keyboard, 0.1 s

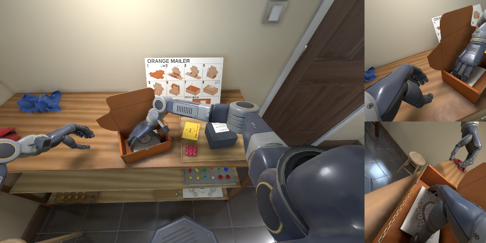R -175 597 380, 0 100 0, -93 0 -37, 96, tips 16 -24 117, 21 117 118, 4 117 119, -13 116 117, -28 109 99. L -386 495 326, 41 90 17, 3 17 -98, 33, tips 15 -23 124, 21 -70 125, 4 -70 126, -12 -71 122, -27 -73 109. Base. Head -21 49. Camera 1412, 0 75 66, 100 0 0

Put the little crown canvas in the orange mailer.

R> f2 thumb -1 0 0 ring 0 -1 1 L> x1
